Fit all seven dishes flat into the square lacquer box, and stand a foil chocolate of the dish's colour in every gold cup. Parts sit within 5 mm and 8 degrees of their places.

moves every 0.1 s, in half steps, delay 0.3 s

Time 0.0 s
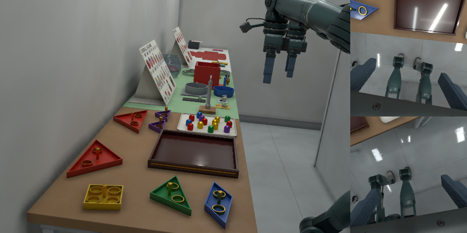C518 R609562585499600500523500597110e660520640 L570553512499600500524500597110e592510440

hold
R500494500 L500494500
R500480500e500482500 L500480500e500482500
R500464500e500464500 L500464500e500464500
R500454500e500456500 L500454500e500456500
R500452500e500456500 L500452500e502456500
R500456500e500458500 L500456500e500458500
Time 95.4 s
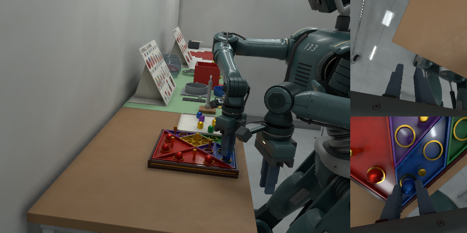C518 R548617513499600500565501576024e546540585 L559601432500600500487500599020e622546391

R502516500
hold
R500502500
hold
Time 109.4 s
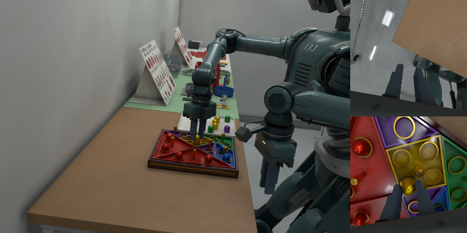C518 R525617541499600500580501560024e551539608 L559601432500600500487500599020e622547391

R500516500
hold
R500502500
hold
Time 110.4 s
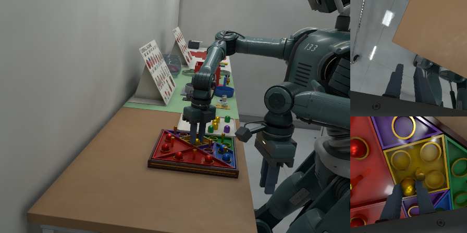C518 R525621541499600500580501560031e551541608 L559601432500600500487500599020e622547391

R502438502
R509430526500502500500
R526462564500504500500e530466563
R535490591500508500500
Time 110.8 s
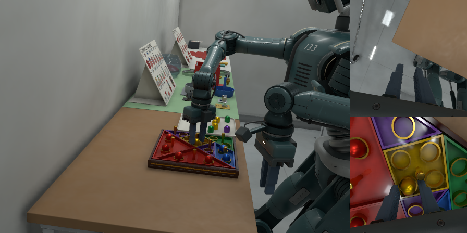C518 R525617541499600500580501560033e551537609 L558601432500600500487500599020e622547391

R538498597500508498500
R538500597500508498500
R540502598500508500500
R540502598500508500500
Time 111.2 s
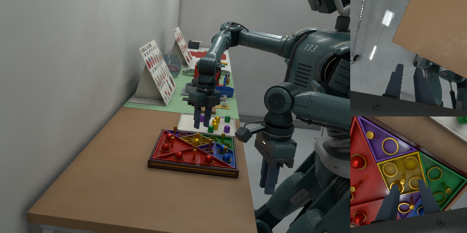C518 R531609556499600500582501557033e560532625 L559601432500600500487500599020e622547391

R538504595500508498500
R538510595500508498500e582502561
R537518593500506500500
R532530578500506500500
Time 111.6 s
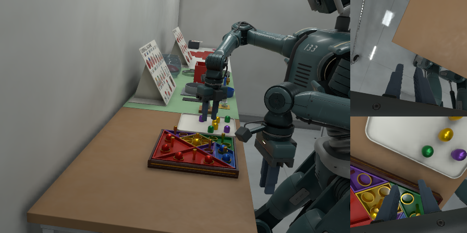C518 R540610580499600500586501551033e577533643 L559601432500600500487500599020e622547391

R522542555
R510536531502502498500
R504518511
hold
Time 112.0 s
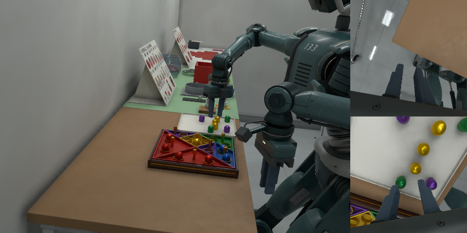C518 R547615596499600500588501548033e593536653 L559601432500600500487500599020e622546391

R500500500
hold
R500508500
R500520500
R500526500500500500497
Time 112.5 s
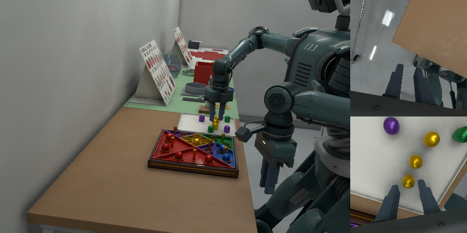C518 R548618599500600500588500547033e593537653 L559601432500600500487500599020e622546391

R500526500
R500520498
R500508500500500500497
hold
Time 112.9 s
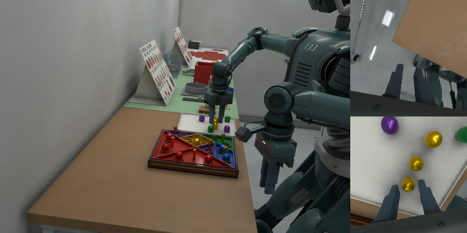C518 R548623599500600501588500547030e592539653 L559601432500600500487500599020e622546391

R500500500500500500497
hold
R500500500500500500497
hold
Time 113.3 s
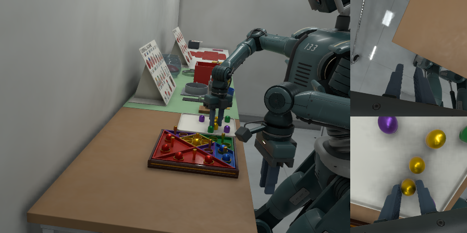C518 R548624599500600501588500547025e591539652 L559601432500600500487500599020e622546391

R498480498
R495444493
R484428477500496500500e489470494
R471438451500494500500e454466475
R457460430500492500500
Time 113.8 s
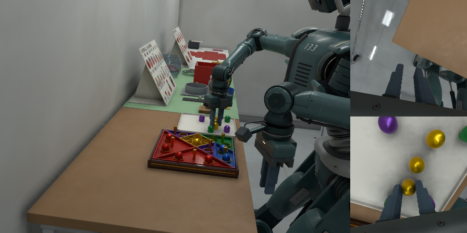C518 R547621599500600501588500547024e592538653 L559601432500600500487500599020e622546391

R450482421500490500500
R451494419500490500500
R449498417500490500500
R447502416500490500500
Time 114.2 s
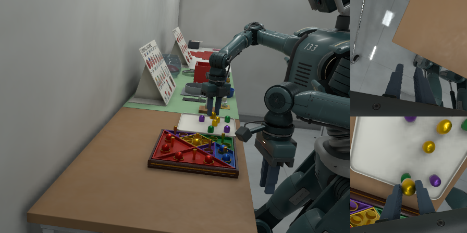C518 R540609587499600500586500552024e579532645 L559601432500600500487500599020e622546391

R449504419500490500500
R449508419498490502500e443504426
R450514421498490502500
R458524435500490500500
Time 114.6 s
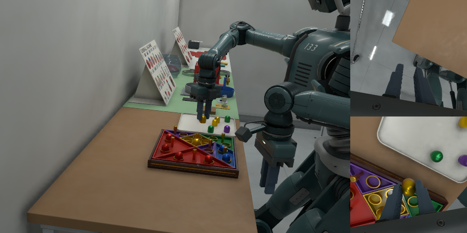C518 R529609568500600501581499558024e562533629 L559601432500600500487500599020e622546391

R472536456
R485534475500496502500
hold
hold
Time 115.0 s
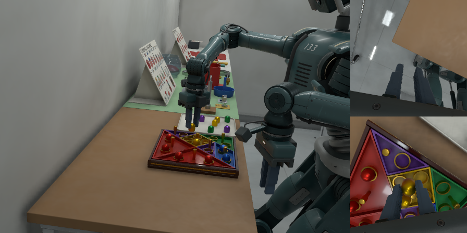C518 R519614552501600500577499564024e553537614 L559601432500600500487500599020e622546391

R500500502
hold
R500506502
R500512502
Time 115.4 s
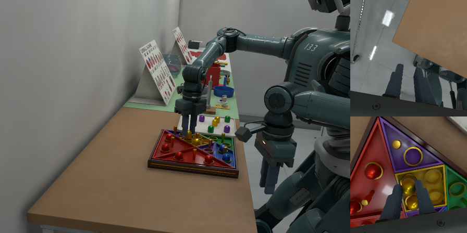C518 R518617550500600500576500565024e553538613 L559601432500600500487500599020e622546391

R500516502
R500518500
R500514500
hold
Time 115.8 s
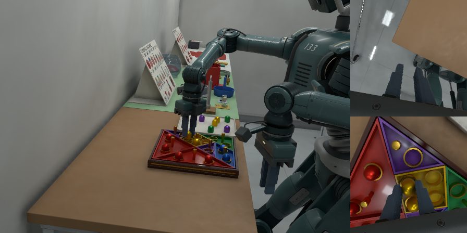C518 R518619550500600500576500565024e553539613 L559601432500600500487500599020e622546391

hold
R500500500500500500509
hold
hold
hold
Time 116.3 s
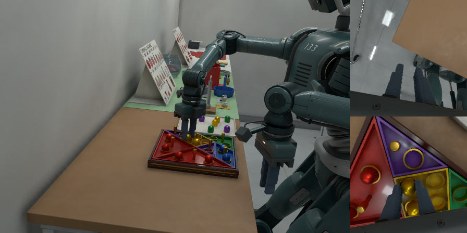C518 R518621550500600500576500565024e552540612 L559601432500600500487500599020e622546391

R500480500
R502444502
R510430522500502500500
R528450552500504500500
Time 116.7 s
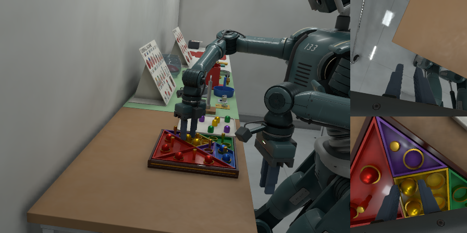C518 R518620550500600500576500565033e553539613 L559601432500600500487500599020e622546391

R540476575500506500500
R545492584500506500500e552484576
R544498586500506498500
R544500586500508498500
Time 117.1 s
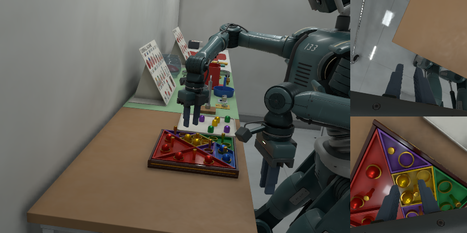C518 R522608558499600500577501563033e559533624 L559601432500600500487500599020e622546391

R546502587500508500500
R546502587500506500500
R545502584500506498500
R545506584500506498500
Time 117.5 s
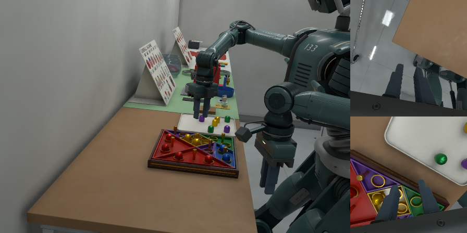C518 R532608577499600500581501559033e574532641 L559601432500600500487500599020e622547391

R545514584502506500500e585508545
R543524580502506500500
R532536563500506500500
R520546543
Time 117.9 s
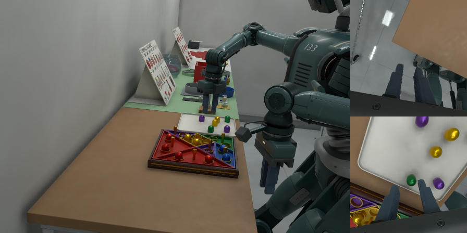C518 R542609597499600500583501555033e592534653 L559601432500600500487500599020e622547391

R510540522
R505518507
hold
hold
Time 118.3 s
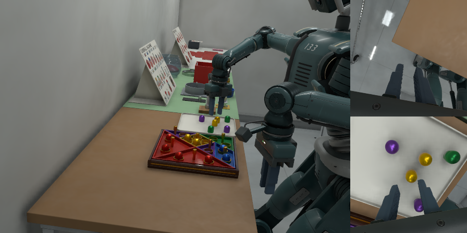C518 R548617609499600500585501552033e602538656 L559601432500600500487500599020e622546391

hold
R498512500
R498524500500500498497
R500528500
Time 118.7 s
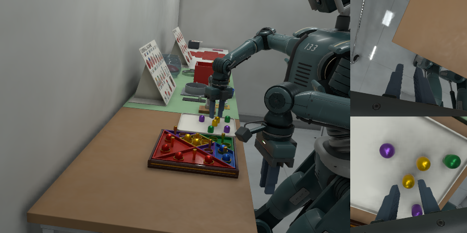C518 R548618609499600501585501552033e602538656 L559601432500600500487500599020e622546391

R500524500
R500514500500500502497
hold
R500500500500500500497
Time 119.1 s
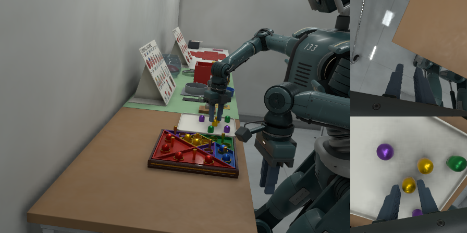C518 R548624609500600501585500553030e600539656 L559601432500600500487500599020e622546391

R500500500
R500500500500500500497
hold
R500494500
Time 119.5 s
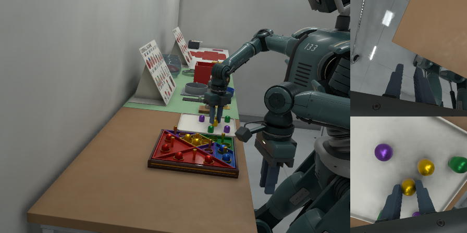C518 R548624609500600501585500553025e600540656 L559601432500600500487500599020e622546391

R499458496
R495424485
R491424453500496500500e477472491
R485444424500494500500e440468476
R478470406500492498500
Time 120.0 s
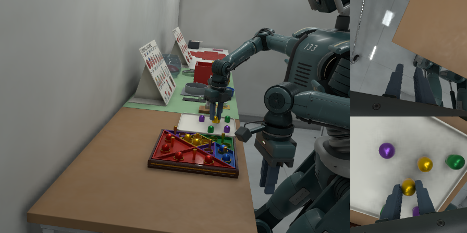C518 R548616608499600500585500552024e601538656 L559601432500600500487500599020e622546391

R475488399500492500500
R475498397500492500500
R476500395500492500500
R476502395498492500500e416494428
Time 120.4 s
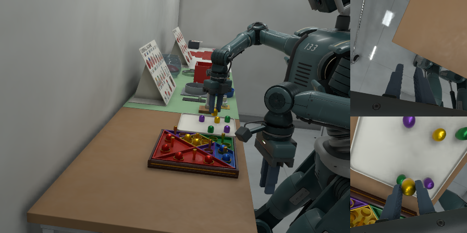C518 R543608588500600501582500557024e584532648 L559601432500600500487500599020e622546391

R475504397498492500500e422496419
R475514399500492500500e429504417
R478524404500494502500
R483536429498496502500
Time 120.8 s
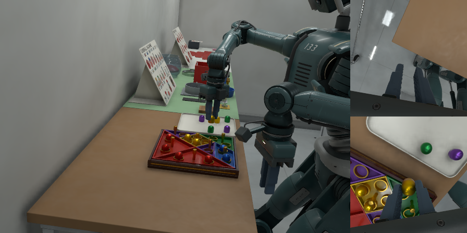C518 R538608565500600500578500562024e565531632 L559601432500600500487500599020e622547391

R490544457498496500500
R495532483
hold
hold
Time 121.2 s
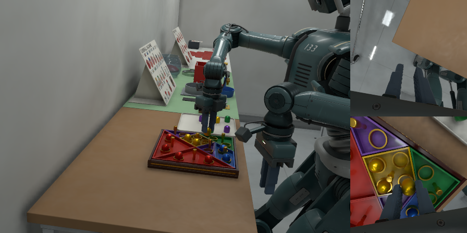C518 R535616549500600500576500565024e555536617 L559601432500600500487500599020e622547391

hold
R500508500
R500516500500500502500
R500518500
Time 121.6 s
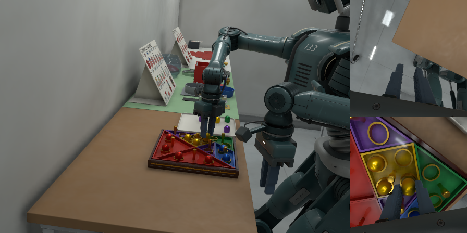C518 R535617548500600500576500565024e555537617 L559601432500600500487500599020e622547391

R500514500
R500508500
hold
hold
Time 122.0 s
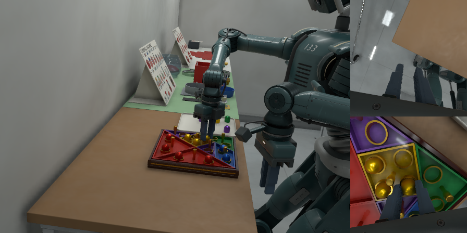C518 R535620548499600500576501565024e554539617 L559601432500600500487500599020e622547391

R500500500500500500509
hold
hold
hold
R500494502
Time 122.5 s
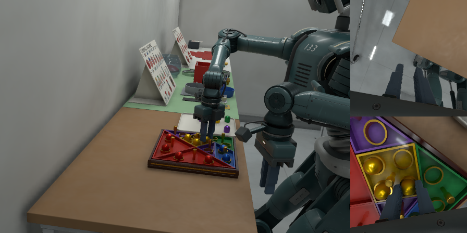C518 R535621548499600500576501565033e554539616 L559601432500600500487500599020e622547391

R500460502
R502428509
R511442545
R520478583500502500500e549478573
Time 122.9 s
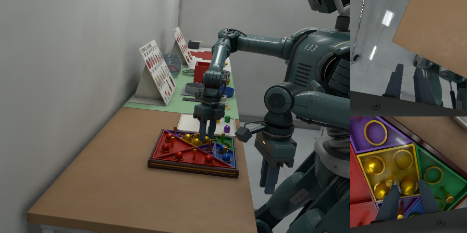C518 R534617548499600500576501565033e555537617 L558601432500600500487500599020e622547391

R525496601
R527500601500502498500
R527500601
R525502601500502500500
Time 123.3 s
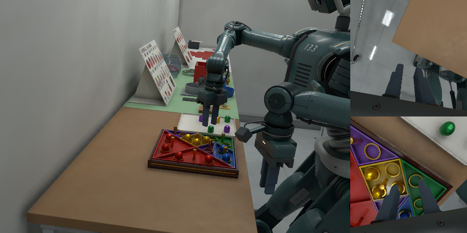C518 R538609564499600499576501565033e565532631 L559601432500600500487500599020e622547391

R525500601500504500500
R525500601e593502557
R525504601502502498500e591504546
R525506601
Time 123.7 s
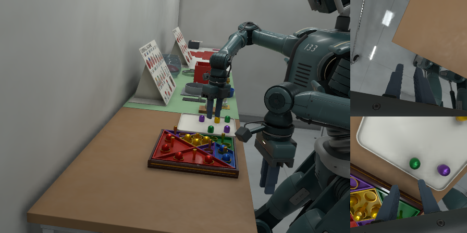C518 R544609586499600499578501563033e583533648 L559601432500600500487500599020e622547391

R525514599502502500500
R523524592
R517536569500502500500
R510542545
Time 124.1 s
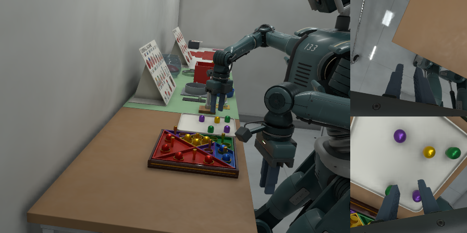C518 R549611609499600500578501562033e604536657 L559601432500600500487500599020e622547391

R504530521
R501510506
hold
hold
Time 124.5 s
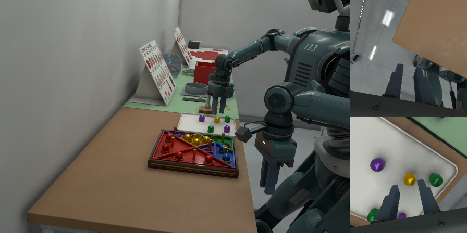C518 R552619620499600500579501561033e612539659 L559601432500600500487500599020e622547391

hold
hold
hold
R500500498
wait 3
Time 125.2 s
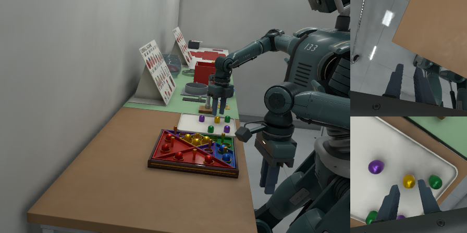C518 R552618620499600500579500561033e612539659 L559601432500600500487500599020e622547391

R500512500
R500524500500500498497
R500528502
R500524502
R500514500502500500497
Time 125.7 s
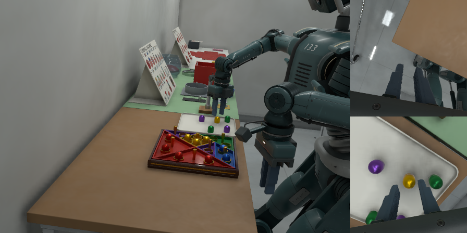C518 R552620620499600500579500561033e611540658 L559601432500600500487500599020e622547391

hold
R500500500500500500497
hold
R500500500500500500497
